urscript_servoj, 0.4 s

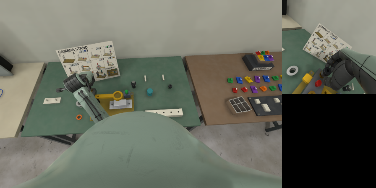R joints -37 14 111 -18 -91 26, 555 299 245, 1 2 -100, 100 9 2, 29, tips 20 32 148, 32 83 151, 8 78 150, -14 51 67. Torso joints 840. Base. Camera 97 -2 942, 49 -3 -87, -6 -100 0
servoj([-0.6446, 0.2456, 1.9353, -0.3167, -1.5864, 0.4572])
rq_move(191)
set_thumb([0.020, 0.032, 0.148])
set_index([0.032, 0.083, 0.151])
set_middle([0.008, 0.078, 0.150])
set_ring([-0.014, 0.051, 0.067])
set_torso([0.840])
set_base([0.000, 0.000, 0.0000])

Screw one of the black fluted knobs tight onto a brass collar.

servoj([-0.5744, 0.2521, 1.9296, -0.2392, -1.5767, 0.3302])
rq_move(211)
set_thumb([0.020, 0.034, 0.148])
set_index([0.030, 0.071, 0.148])
set_middle([0.008, 0.075, 0.149])
set_ring([-0.013, 0.051, 0.068])
set_base([0.000, 0.000, -0.0002])
